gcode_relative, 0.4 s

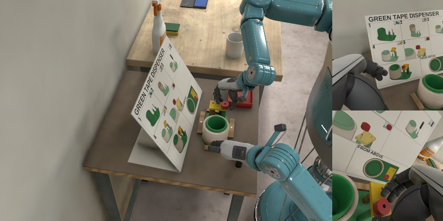R 457 -94 107, 0 0 -100, 68 -74 0, 37, tips 15 20 124, 24 73 126, 6 72 125. L 475 164 177, -12 -61 -78, -98 20 0, 96, tips 15 12 123, 21 -106 124, 4 -106 125. Base. Camera 653 776 989, 2 -69 -72, -100 0 -3

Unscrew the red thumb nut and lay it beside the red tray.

T1 G91 G1 X-0.1 Y0.0 Z0.1 A0.2 B-0.1 C-0.3 S30.5
T1 M100 (thumb) 0.0 4.2 -0.5
T1 M100 (index) -0.1 -4.7 0.3
T1 M100 (middle) 0.0 -3.4 0.1
